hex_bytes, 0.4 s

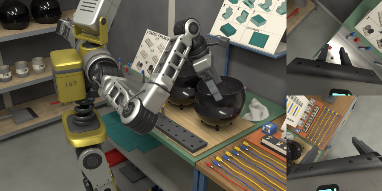R 224 468 931, 49 87 -9, -19 0 -98, 110. L -298 769 2111, 20 86 46, 91 0 -41, 36. Base. Camera 954, -1 47 88, 100 2 0

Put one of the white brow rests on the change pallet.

8008008008008008000005F6B9B6037CE6F38EDAC5800800800
